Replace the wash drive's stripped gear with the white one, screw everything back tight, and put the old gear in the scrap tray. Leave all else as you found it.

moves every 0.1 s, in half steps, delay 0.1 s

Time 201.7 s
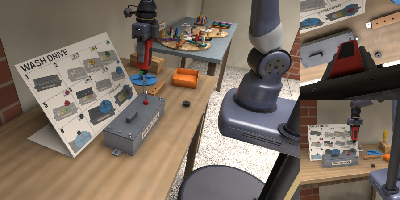C531 R498569438499600500539500592042e577479438

R502518500
hold
hold
hold
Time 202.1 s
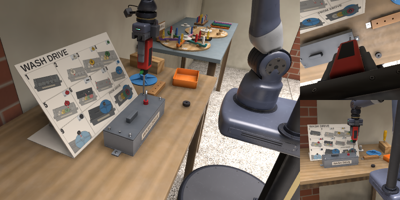C531 R498569438499600500539500592042e577479438

R500520502
hold
hold
R502520500
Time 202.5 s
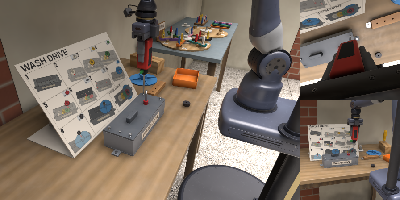C531 R498569438499600500539501592042e577479438

hold
hold
hold
R502520500
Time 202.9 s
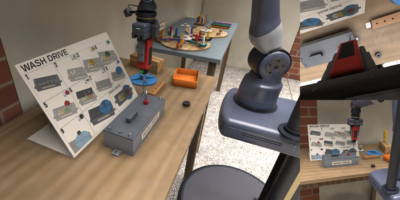C531 R498569438499600500539500592042e577479438

hold
hold
hold
R500520502
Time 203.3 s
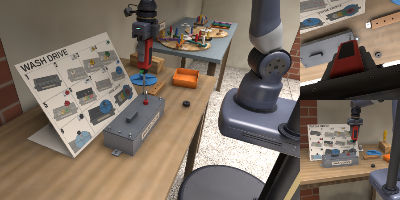C531 R498569438499600500539500592042e577479438

hold
R502520500
R502520500
hold
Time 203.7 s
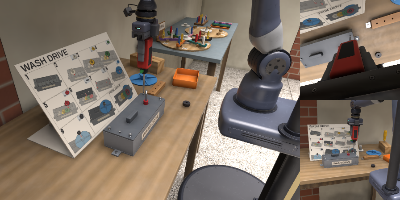C531 R498569438499600500539500592042e577479438

hold
hold
R502520500
hold
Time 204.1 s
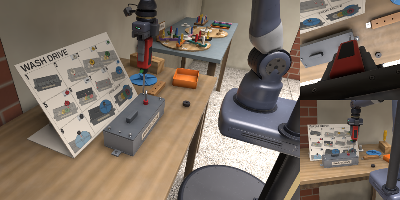C531 R498569438499600500539501592042e578479438

hold
hold
R502518502
R502518502
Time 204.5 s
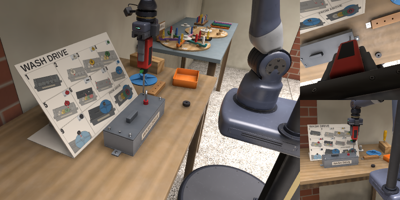C531 R498569438499600500539501592042e578479438

hold
hold
hold
R502516502
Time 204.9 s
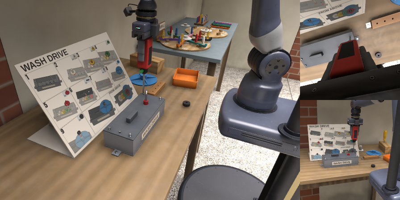C531 R498569438499600500539501592042e578479438

R502510502
R502502502
R502484502
R502466506
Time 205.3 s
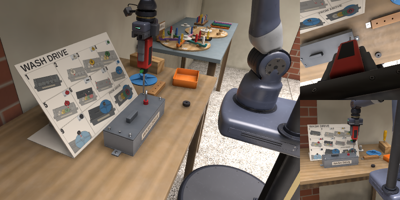C531 R498568438499600500539500592042e578479438

R505456520500502500500
R506458538
R507470560500502500500
R508482581500504500500
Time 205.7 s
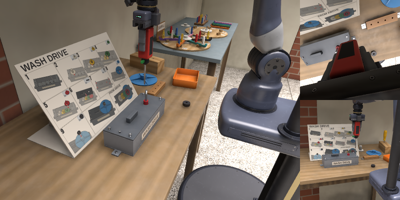C531 R499560446499600500540501592042e581478440

R511494601500506500500
R514500615502506500500
R514502621502506500500
R514500621500506500500
